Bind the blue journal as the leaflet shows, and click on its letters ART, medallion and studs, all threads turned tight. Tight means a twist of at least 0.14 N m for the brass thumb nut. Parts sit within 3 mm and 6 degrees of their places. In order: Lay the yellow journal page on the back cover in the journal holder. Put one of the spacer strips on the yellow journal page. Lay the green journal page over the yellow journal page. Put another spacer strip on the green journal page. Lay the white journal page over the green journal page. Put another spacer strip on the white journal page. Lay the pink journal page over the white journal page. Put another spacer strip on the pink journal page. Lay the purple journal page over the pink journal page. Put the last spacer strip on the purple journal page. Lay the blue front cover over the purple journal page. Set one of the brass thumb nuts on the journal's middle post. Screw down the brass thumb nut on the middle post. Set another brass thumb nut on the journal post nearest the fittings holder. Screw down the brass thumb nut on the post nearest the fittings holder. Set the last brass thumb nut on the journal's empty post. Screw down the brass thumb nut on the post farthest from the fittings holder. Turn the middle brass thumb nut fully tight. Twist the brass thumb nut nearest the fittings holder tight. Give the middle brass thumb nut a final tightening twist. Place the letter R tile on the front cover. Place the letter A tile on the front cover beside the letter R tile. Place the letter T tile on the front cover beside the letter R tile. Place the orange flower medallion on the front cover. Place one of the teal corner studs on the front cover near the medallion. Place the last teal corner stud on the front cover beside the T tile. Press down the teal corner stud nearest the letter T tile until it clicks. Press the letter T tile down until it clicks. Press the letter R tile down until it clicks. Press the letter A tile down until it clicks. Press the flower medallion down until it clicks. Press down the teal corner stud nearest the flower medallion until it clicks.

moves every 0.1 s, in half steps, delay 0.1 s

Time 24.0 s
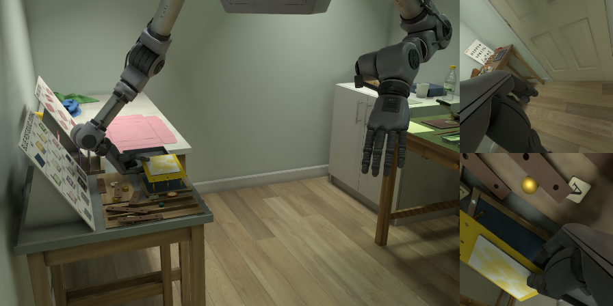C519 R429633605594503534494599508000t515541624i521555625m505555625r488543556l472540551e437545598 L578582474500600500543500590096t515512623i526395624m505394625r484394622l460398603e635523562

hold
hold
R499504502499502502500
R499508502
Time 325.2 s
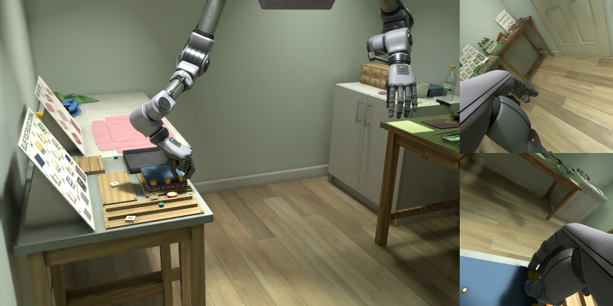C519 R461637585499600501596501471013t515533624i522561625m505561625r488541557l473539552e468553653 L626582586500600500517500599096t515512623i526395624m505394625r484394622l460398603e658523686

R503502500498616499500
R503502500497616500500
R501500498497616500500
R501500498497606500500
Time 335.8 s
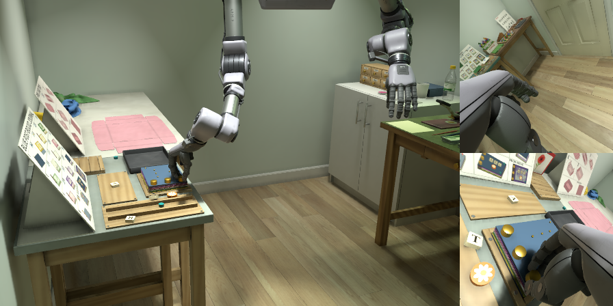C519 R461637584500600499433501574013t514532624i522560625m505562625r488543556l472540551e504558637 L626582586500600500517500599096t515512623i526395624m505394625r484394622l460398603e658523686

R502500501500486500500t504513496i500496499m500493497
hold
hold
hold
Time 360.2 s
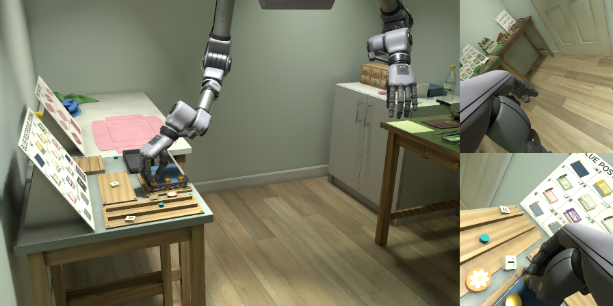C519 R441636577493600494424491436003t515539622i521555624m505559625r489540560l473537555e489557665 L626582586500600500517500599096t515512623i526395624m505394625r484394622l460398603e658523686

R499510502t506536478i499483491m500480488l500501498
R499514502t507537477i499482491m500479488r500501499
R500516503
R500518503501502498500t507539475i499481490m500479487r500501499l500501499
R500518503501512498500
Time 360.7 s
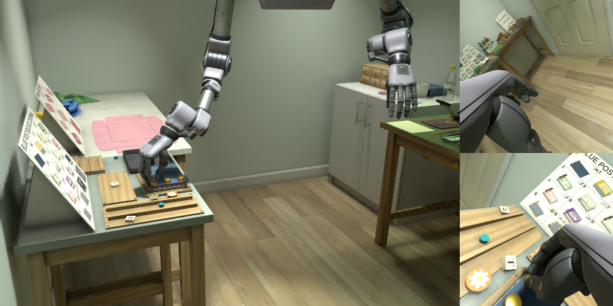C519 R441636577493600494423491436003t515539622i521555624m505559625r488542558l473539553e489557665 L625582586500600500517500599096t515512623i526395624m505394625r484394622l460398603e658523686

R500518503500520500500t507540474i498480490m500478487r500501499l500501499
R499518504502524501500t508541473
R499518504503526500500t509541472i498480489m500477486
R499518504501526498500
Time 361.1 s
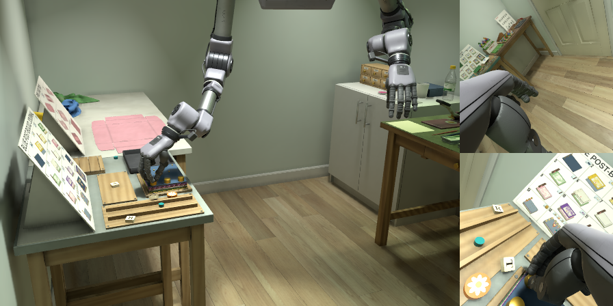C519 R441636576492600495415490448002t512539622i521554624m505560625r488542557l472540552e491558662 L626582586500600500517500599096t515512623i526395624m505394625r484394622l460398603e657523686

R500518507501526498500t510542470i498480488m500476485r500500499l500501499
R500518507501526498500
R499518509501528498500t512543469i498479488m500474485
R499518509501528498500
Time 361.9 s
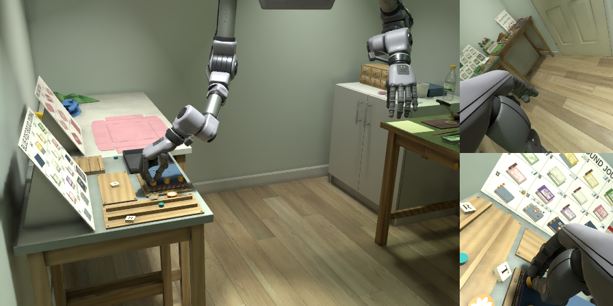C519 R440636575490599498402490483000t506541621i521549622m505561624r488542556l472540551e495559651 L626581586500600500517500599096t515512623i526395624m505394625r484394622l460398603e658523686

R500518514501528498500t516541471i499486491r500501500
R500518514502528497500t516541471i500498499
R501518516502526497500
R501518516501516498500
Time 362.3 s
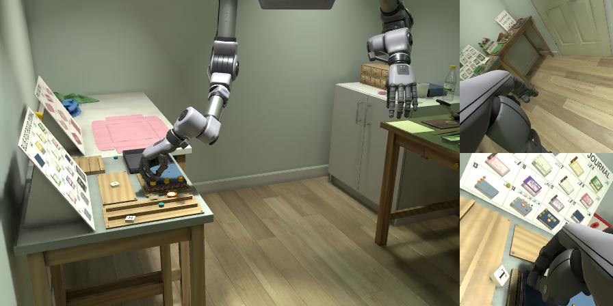C519 R440636575490599499401490502000t505541620i520535614m505561624r488543556l472540551e496559646 L626581586500600500517500599096t515512623i526395624m505394625r484394622l460398603e658523686

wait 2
R503518517502502497500
Rt517541472
R503512517t515532482i501507504m500480490r500499502l500499502
R503506517502500497500t511508498i502520509m500494497r500497506l501498505
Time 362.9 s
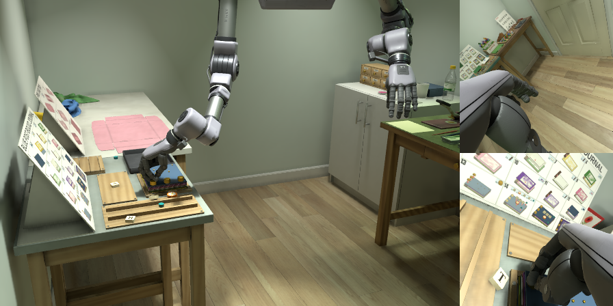C519 R440636575490599500401490506000t504542620i520536614m505562624r488543556l472540551e496559645 L625581586500600500517500599096t515512623i526395624m505394625r484394622l460398603e658523686

R501504516t509488504i502528510m500503501r500498506l500499506
R500500510t506484504i502523507m500505501r500498507l500499505
R498494506t507482504i502522506m500505501r500499505l500499504
R498490503t503490501i502519504
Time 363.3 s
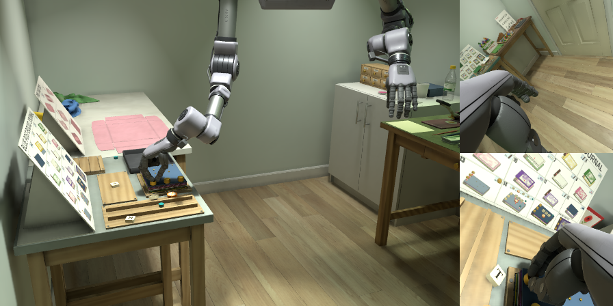C519 R441635577491600500401491506016t514531624i522559623m505565625r489540564l473539558e496559647 L626581586500600500517500599096t515512623i526395624m505394625r484394622l460398603e658523686

R498486499t501498500i500506501m500501500
R500488500t499502500i500498500m500499500
Rm500499500
Ri500497500
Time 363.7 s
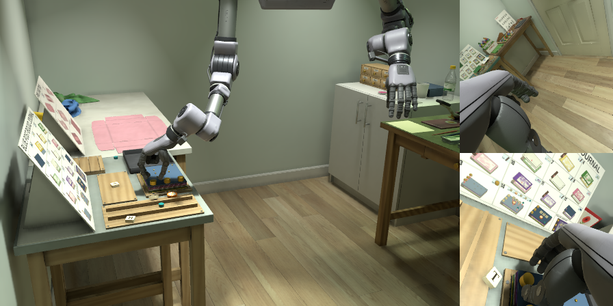C519 R440632577491600501401491506025t515527625i522568626m505566625r489540566l473538560e496559648 L626581586500600500517500599096t515512623i526395624m505394625r484394622l460398603e658523686

R500500500
hold
R502498501500498500500
R514488505500482500500
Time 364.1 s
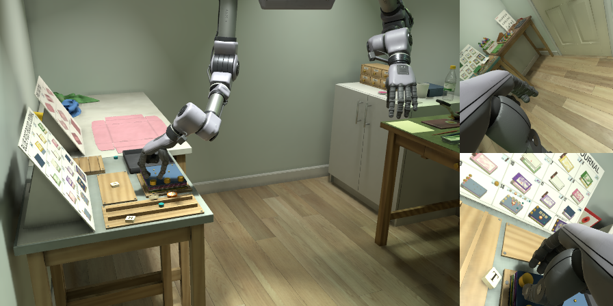C519 R440632577491600501401491506024t515527625i522567626m505566625r489540566l473538560e496559648 L626581586500600500517500599096t515512623i526395624m505394625r484394622l460398603e658523686

R529480511500464500500
R543488518500450500500
R549502520498442499500
R536514515498458499500
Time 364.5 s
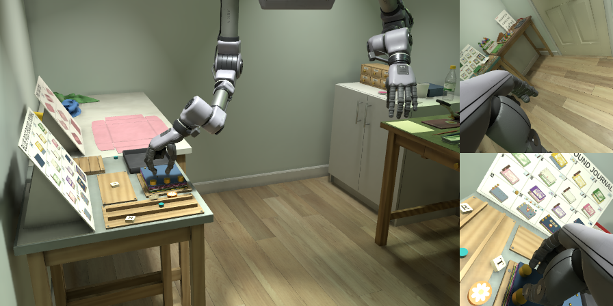C519 R449630580491600498404491472024t515527625i522567626m505566625r489540566l473538560e500559663 L626581586500600500517500599096t515512623i526395624m505394625r484394622l460398603e658523686

R517516507500478500500
R506510499
hold
R500502500
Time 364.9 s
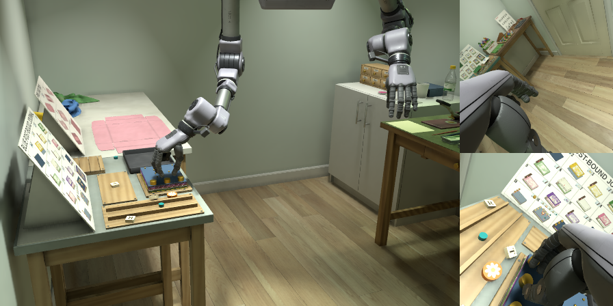C519 R451632581492600497408491463024t515527625i522567626m505566625r489540566l473538560e501558665 L626581586500600500517500599096t515512623i526395624m505394625r484394622l460398603e658523686

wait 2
R497502500
R497506500
R500510500
R500512500498500499500
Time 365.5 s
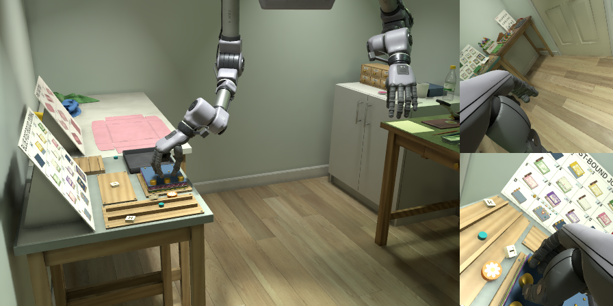C519 R451633581492600497408491463024t515527625i522567626m505566625r489540566l473538560e501558665 L626582586500600500517500599096t515512623i526395624m505394625r484394622l460398603e658523686

R500514500
R497512500
R500508500
R500506500
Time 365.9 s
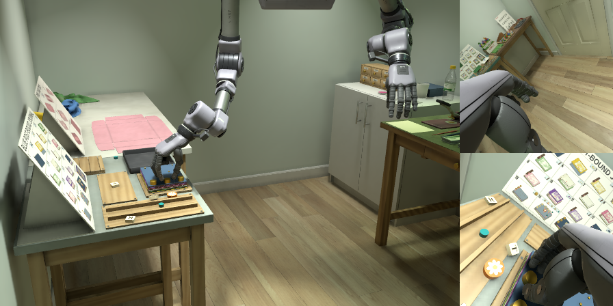C519 R450636581492600496408491463024t515527625i522567626m505566625r489540566l473538560e500559664 L626582586500600500517500599096t515512623i526395624m505394625r484394622l460398603e658523686

hold
hold
hold
R498500499
R500500497t500502500i500497500m500498500
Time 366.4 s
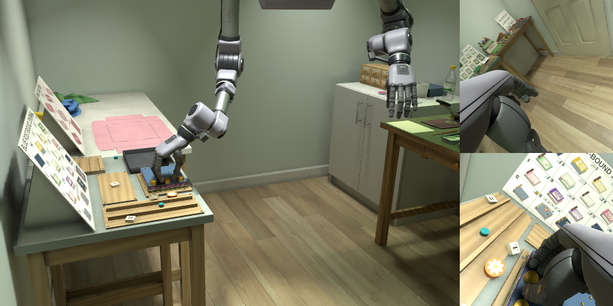C519 R450636581492600496408491463024t515527625i522567626m505566625r489540566l473538560e500559664 L626582586500600500517500599096t515512623i526395624m505394625r484394622l460398603e658523686

Rt500505500i499494500m500495500
R501500498t500505500i499494500m500495500
Rt500505500i499493500m500495500
Rt500500499i499493500m500495500
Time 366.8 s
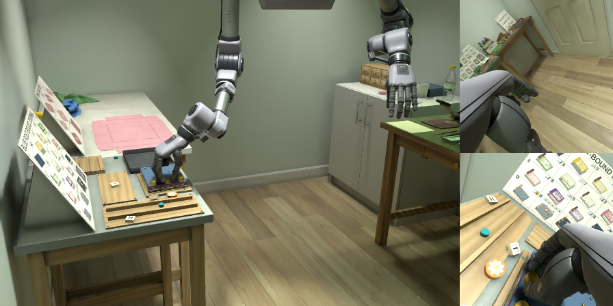C519 R450636581492600496408491463015t515531625i522561626m505562626r489540566l473538560e500559663 L626582586500600500517500599096t515512623i526395624m505394625r484394622l460398603e658523686

Rt501512497i499493498m500495498
Rt504534485i499484492m500486492r500501498l500500498
Rt507550470i498475486m500478486r500500497
Rt509552464i498473485m500476485r500500497l500500497
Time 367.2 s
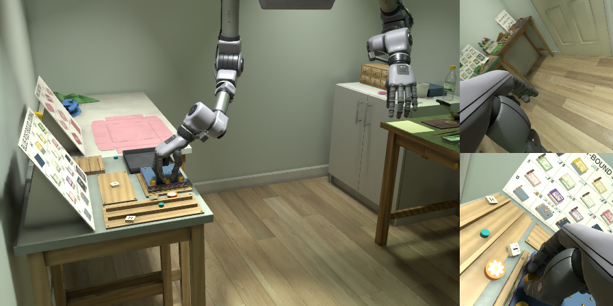C519 R451635580492600496408491463004t514538623i521555624m505559625r489540564l473538558e500559663 L626581586500600500517500599096t515512623i526395624m505394625r484394622l460398603e658523686

Rt508544470i498478488m500477486r500500497
Ri498477487m500476485r500500497l500500498
Rt509544469r500500497l500500498
Rt509544468r500500497l500500498
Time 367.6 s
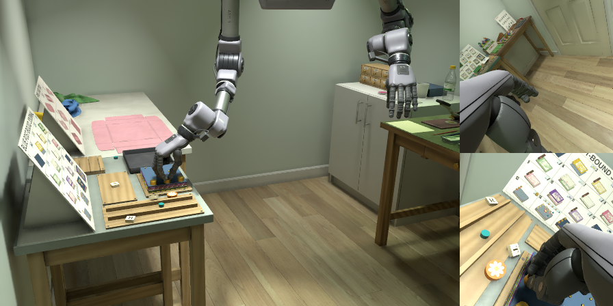C519 R451636580492600496408491463003t514539622i521555624m505559625r489540560l473538555e500559663 L626582586500600500517500599096t515512623i526395624m505394625r484394622l460398603e658523686

R499506502
R499510502r500501498l500501498
R499514502
R499516502
R499518502501502498500i498477487r500501498l500501498
R499518502501510498500
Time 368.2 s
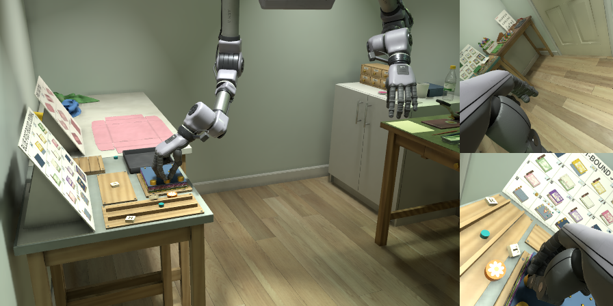C519 R451636580492600496407491463003t514539622i521554624m505559624r488541557l473539553e500559663 L626582586500600500517500599096t515512623i526395624m505394625r484394622l460398603e658523686

R499518502501520498500
R499518504501524498500
R499518504500524500500
R499518504500526500500
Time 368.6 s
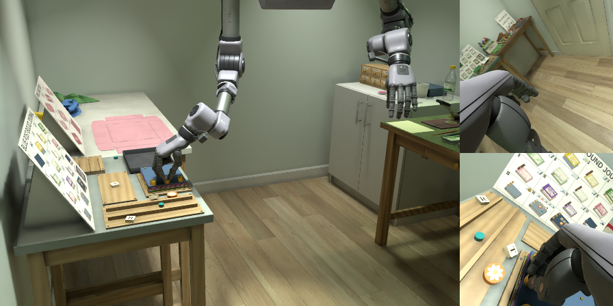C519 R450636580491600497403491477002t512539622i521553623m505559624r488542556l472540551e502559659 L626582586500600500517500599096t515512623i526395624m505394625r484394622l460398603e657523686

R499518504501526498500
R500518507501526498500
R500518507501526498500
R499518509501526498500
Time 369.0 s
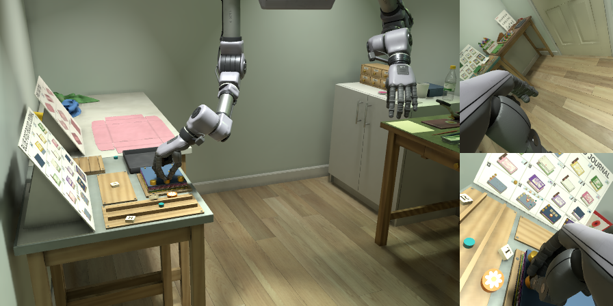C519 R450636580491600499400491498001t509540621i521552623m505560624r488542556l472540551e503559653 L626582586500600500517500599096t515512623i526395624m505394625r484394622l460398603e657523686

R500518510501526498500
R502518511501526498500
R502518511501526498500
R502518511501526498500
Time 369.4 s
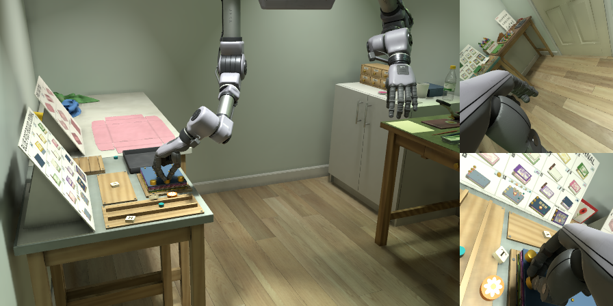C519 R450636579491600500401491515000t507541621i521551623m505560624r488542556l472540551e503559647 L625582586500600500517500599096t515512623i526395624m505394625r484394622l460398603e658523686

R504518512501526498500
R504518512501522498500
R504518512501514498500t515542470r500501500l500501500
R505518513500510497500
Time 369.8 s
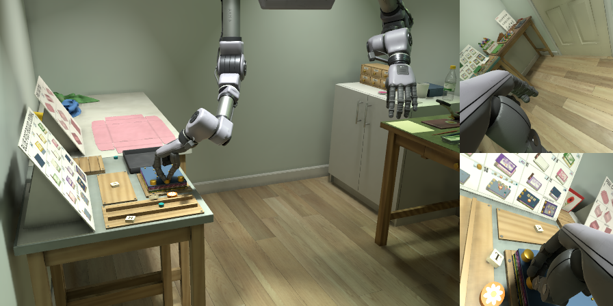C519 R450636579491600502405491530000t506541621i521550622m505561624r488542556l472540551e502559642 L625582586500600500517500599096t515512623i526395624m505394625r484394622l460398603e658523686

R505518513500510497500
R505518513501510498500
R505518513501510498500
hold
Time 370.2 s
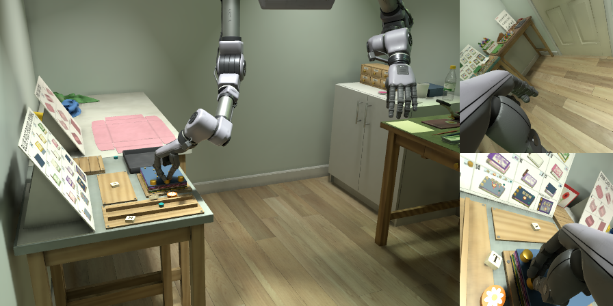C519 R450636579491600502407491535000t505541620i521547621m505561624r488543556l472540551e502558640 L625581586500600500517500599096t515512623i526395624m505394625r484394622l460398603e658523686

Ri499486491
Ri500496498
Ri500502502
R504516515t516540473
R504512515t514531483i501508505m500480491r500499502l500499502
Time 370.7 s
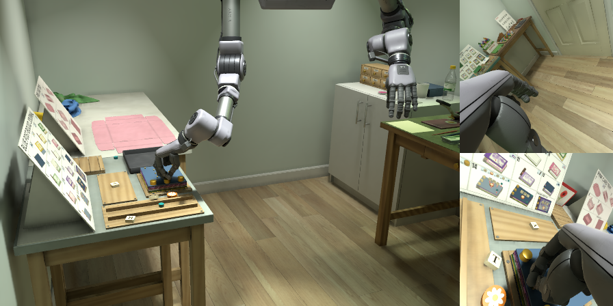C519 R450636579491600502407491536000t505542620i520535614m505562624r488543556l472540551e502558640 L625581586500600500517500599096t515512623i526395624m505394625r484394622l460398603e658523686

R504506515t509507498i502521509m500494498r500499505l500499504
R504502515t506489503i502527510m500503501r500496507l501497506
R502500511t506485504i502523507m500505502r500498508l501498506
R500494507t506483504i502522506m500506502
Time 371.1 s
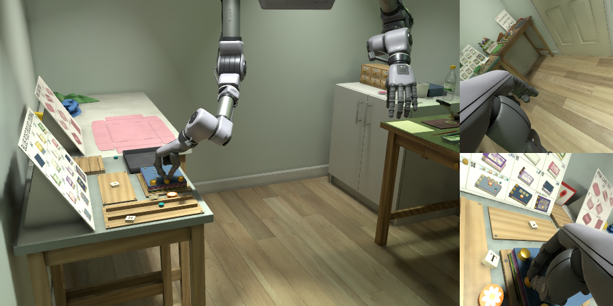C519 R450635580492600502407491537004t512538622i521551621m505562624r489540562l473538556e502559642 L626581586500600500517500599096t515512623i526395624m505394625r484394622l460398603e658523686

R499490504t504491502i502520505m500503501l500500502
R500488500t501498500i500505501m500501500
R500488497t499502499i500498499
Rt499502500i500495499
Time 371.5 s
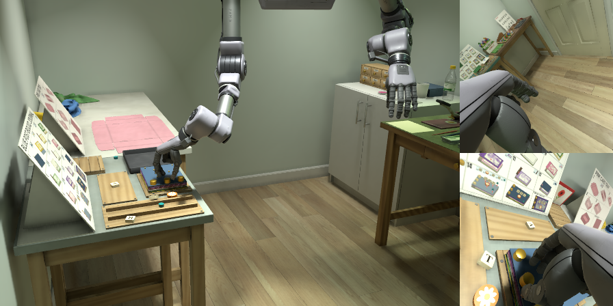C519 R450633581492600502408492537026t515526624i522569626m505567626r489540566l473537559e502559643 L626581586500600500517500599096t515512623i526395624m505394625r484394622l460398603e658523686

R500498500500498500500
hold
R500500500500500500500
R501498498500500500500
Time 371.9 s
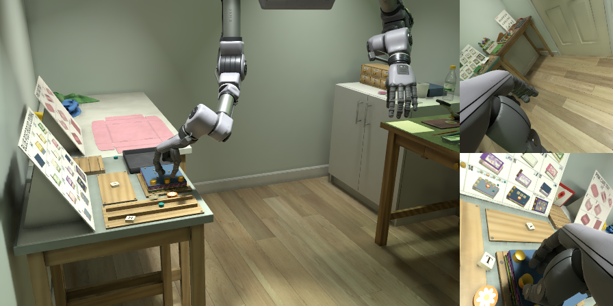C519 R450632581492600502407492536024t515527625i522566625m505567626r489540566l473537559e503559643 L626581586500600500517500599096t515512623i526395624m505394625r484394622l460398603e658523686

R508484489500492497500
R516470474500482497500
R527468455500470497500
R535474444499462494500
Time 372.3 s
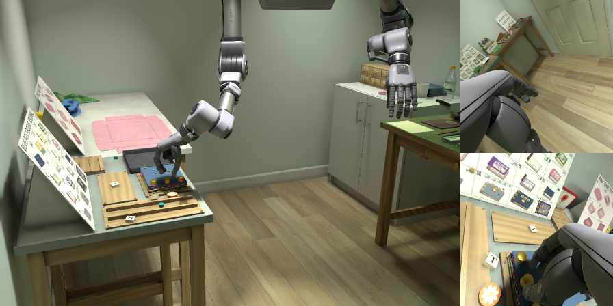C519 R454627575493600501403493524024t515528625i522566625m505567626r489540566l473537559e505559644 L626582586500600500517500599096t515512623i526395624m505394625r484394622l460398603e658523686

R530488455499468494500
R516500474500482497500
R508506489498492499500
hold
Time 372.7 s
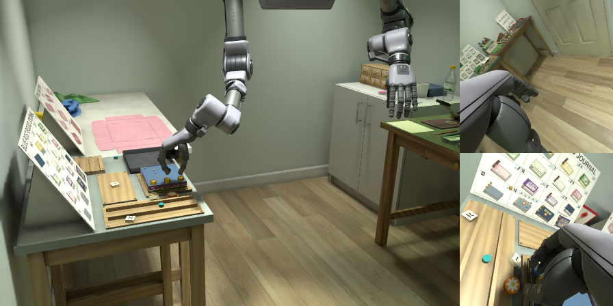C519 R458626568496600500400496508024t515528625i522566625m505567626r489540566l473537559e508558642 L626581586500600500517500599096t515512623i526395624m505394625r484394622l460398603e658523686

hold
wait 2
Rt500496501i501506502m500496497
Rt500484502i502518503m500484485
Rt500471501i503530501m500477467
